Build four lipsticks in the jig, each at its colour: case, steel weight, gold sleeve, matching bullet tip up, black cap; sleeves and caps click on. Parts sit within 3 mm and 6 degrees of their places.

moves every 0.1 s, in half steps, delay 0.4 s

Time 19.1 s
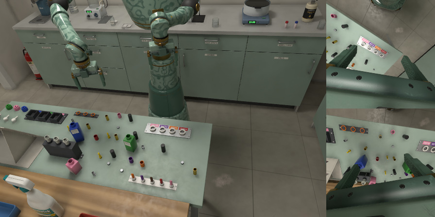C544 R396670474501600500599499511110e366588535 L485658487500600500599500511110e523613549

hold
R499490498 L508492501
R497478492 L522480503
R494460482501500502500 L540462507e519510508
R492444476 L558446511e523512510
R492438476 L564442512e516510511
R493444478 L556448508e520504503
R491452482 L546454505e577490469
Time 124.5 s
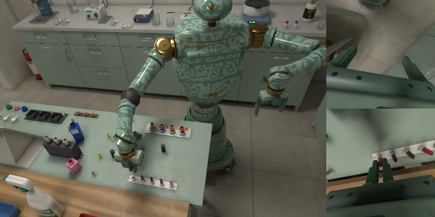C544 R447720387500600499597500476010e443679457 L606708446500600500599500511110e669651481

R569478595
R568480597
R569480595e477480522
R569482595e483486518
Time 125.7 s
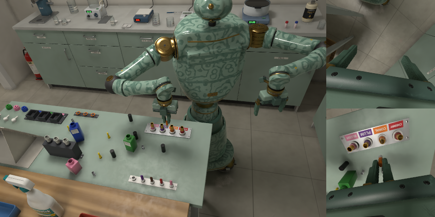C544 R484708442499600499597501476010e423670475 L606708446500600500599500512110e669651481

hold
hold
R501506502
R502512503
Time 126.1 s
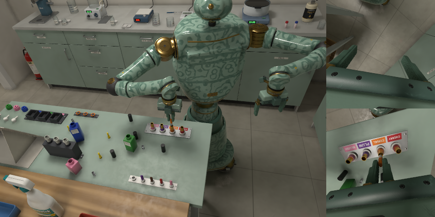C544 R489713449500600500597500476010e424673475 L606708446500600500599500511110e669651481

R502516503
R501518502e500518507
R498526501e501524512
R498534501
R500534500
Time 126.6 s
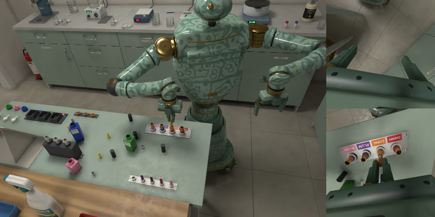C544 R490714449500600500597500476010e424674475 L606708446500600500599500511110e669651481

R500530500500500500510
R501516502
hold
hold
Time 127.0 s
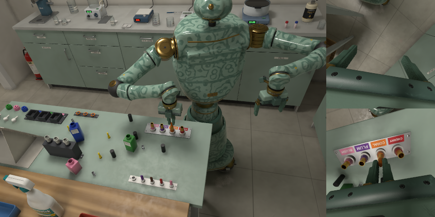C544 R490721449500600500597500476010e424678477 L606708446500600500599500511110e669651481

R498500501
hold
hold
hold
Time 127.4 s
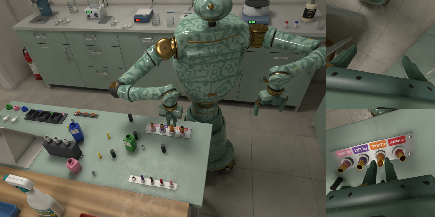C544 R490724449500600500597500476020e424680479 L606708446500600500599500512110e669651481

R502482499
R498464491
R491458462
R484466429500500500505
R482478406e522502469
